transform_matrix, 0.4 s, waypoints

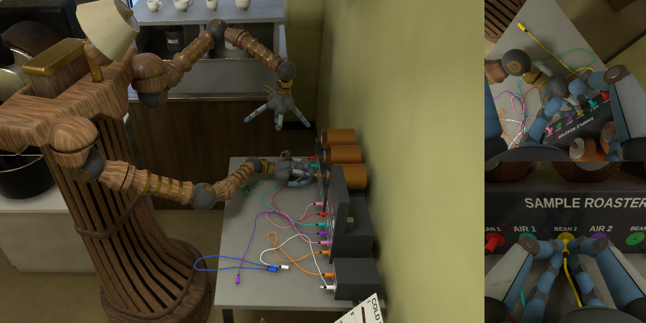R 759 404 44, 94 25 -23, 3 -73 -69, 9, tips 0 -15 179, 16 1 178, -1 13 178, -13 0 178. L 574 472 256, -13 -4 -99, -31 95 0, 23, tips 0 21 163, 146 0 158, 0 -21 163, -146 0 157. Base. Camera 950 -1029 1328, -27 72 -64, 95 31 -5
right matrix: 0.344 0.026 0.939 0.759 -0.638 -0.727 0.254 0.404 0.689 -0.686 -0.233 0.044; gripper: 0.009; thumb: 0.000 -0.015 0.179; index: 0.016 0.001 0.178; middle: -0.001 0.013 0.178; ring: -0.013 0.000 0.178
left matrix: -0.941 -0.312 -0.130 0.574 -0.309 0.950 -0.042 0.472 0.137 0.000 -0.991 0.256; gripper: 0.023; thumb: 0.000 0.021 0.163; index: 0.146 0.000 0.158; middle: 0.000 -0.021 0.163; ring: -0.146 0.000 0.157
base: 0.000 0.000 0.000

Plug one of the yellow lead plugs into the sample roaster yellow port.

right matrix: 0.346 0.025 0.938 0.763 -0.637 -0.728 0.254 0.404 0.689 -0.685 -0.236 0.041; gripper: 0.000; thumb: 0.000 -0.003 0.172; index: -0.001 0.000 0.168; middle: 0.000 -0.003 0.168; ring: 0.004 0.000 0.168
left matrix: -0.941 -0.312 -0.130 0.574 -0.309 0.950 -0.043 0.472 0.137 0.000 -0.991 0.256; index: 0.145 0.000 0.158
